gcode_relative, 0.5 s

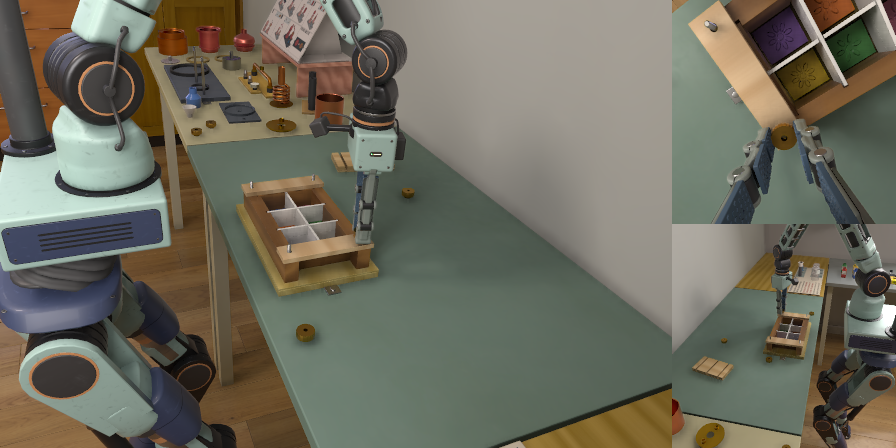R 407 -115 91, 0 0 -100, 29 96 0, 25. Base. Camera 39 -813 564, 36 78 -51, 92 -38 6

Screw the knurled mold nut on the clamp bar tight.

G91 G1 X0.8 Y0.5 Z0.0 A0.0 B0.0 C8.3 S36.5
